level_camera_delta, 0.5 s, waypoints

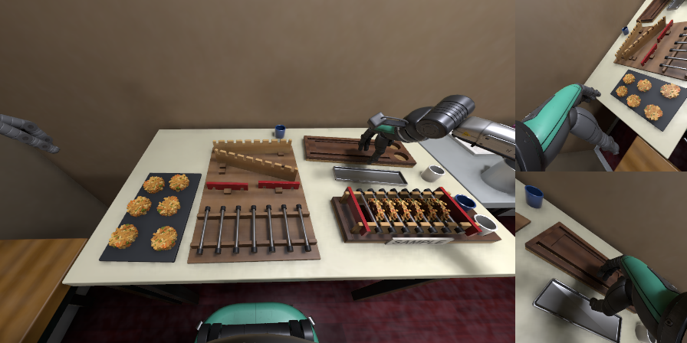R 344 358 401, 1 100 4, 10 -4 99, 45, tips 15 17 124, 24 77 126, 6 77 125, -10 40 66, -21 39 59. L -403 203 190, 1 100 0, -41 0 -91, 96, tips 15 12 123, 21 -106 124, 4 -106 125, -13 -107 122, -28 -104 102. Base. Camera 423, 0 74 67, 100 0 0

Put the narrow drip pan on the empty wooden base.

R513531459498500500524t500488500i500512500m500512500l499500500 L500500499 B500500500
